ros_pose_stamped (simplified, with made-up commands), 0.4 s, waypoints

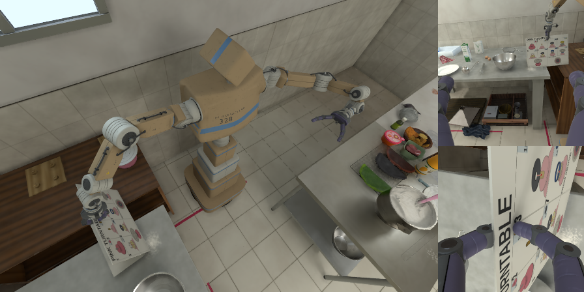R 175 -805 264, 2 -31 -95, -7 95 -31, 5, tips 0 -12 143, 0 10 143. L 436 293 499, 7 -99 -7, -100 -7 -5, 126, tips 0 75 146, 0 -74 147. Base. Camera 588 -505 1235, -40 34 -85, 55 83 7
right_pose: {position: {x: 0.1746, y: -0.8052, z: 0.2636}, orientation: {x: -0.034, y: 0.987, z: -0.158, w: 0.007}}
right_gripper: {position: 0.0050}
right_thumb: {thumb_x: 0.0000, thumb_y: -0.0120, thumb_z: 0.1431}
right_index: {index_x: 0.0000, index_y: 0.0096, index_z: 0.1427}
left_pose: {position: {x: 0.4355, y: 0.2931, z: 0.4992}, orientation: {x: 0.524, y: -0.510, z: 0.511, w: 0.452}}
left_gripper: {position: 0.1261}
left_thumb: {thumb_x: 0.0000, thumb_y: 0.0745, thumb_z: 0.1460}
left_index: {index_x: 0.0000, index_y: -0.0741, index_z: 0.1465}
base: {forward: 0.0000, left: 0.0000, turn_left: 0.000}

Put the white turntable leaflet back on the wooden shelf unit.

right_pose: {position: {x: 0.1717, y: -0.7687, z: 0.2694}, orientation: {x: -0.034, y: 0.990, z: -0.138, w: 0.006}}
right_gripper: {position: 0.0000}
right_thumb: {thumb_x: 0.0000, thumb_y: 0.0016, thumb_z: 0.1380}
right_index: {index_x: 0.0000, index_y: -0.0089, index_z: 0.1354}
left_pose: {position: {x: 0.4356, y: 0.2931, z: 0.4992}, orientation: {x: 0.525, y: -0.510, z: 0.510, w: 0.452}}
left_thumb: {thumb_x: 0.0000, thumb_y: 0.0746, thumb_z: 0.1460}
base: {forward: 0.0001, left: -0.0002, turn_left: 0.000}
